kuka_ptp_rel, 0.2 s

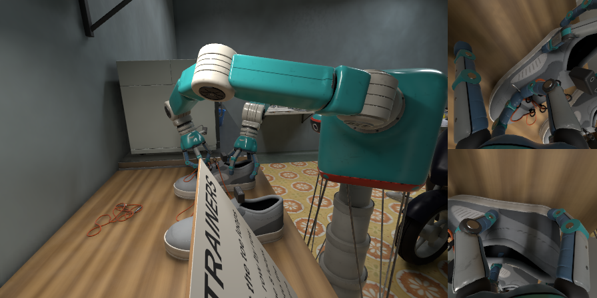R joints 92 8 -83 86 80 -58 -73, 370 172 53, 9 39 -92, -99 16 -3, 91, tips 0 -57 123, 59 0 123, 0 48 123, -54 0 123. L joints 98 45 -106 71 -51 83 -105, 489 222 78, -35 -7 -93, -70 -64 31, 0, tips 0 6 112, 92 0 112, 0 -7 112, -92 0 112. Torso joints 458. Base. Camera 100 817 364, 43 -85 -30, -89 -45 -3

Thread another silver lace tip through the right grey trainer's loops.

R: GRIP(76.6)
L: PTP_REL {A1 0.53, A2 -0.60, A3 0.69, A4 -1.01, A5 0.11, A6 0.01, A7 -0.01}
L: SET_thumb({thumb_x 0.0, thumb_y -1.0, thumb_z -1.3})
L: SET_index({index_x -2.4, index_y 0.0, index_z 1.1})
L: SET_middle({middle_x 0.0, middle_y 1.2, middle_z -0.9})
L: SET_ring({ring_x 2.3, ring_y 0.0, ring_z 1.6})
